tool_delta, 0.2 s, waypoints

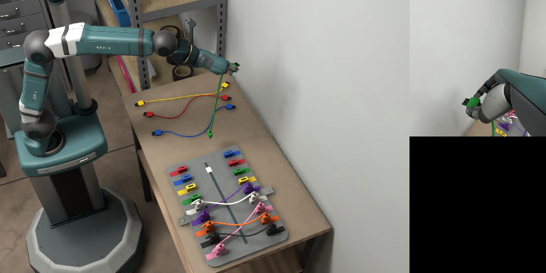R 80 971 1112, 54 64 54, 71 0 -71, 11, tips 16 29 124, 15 64 125, 7 45 63. Base. Camera 1434, 0 76 65, 100 0 0

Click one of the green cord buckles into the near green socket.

R500500500500500500489t500515496i502485495m500501499 B500500500
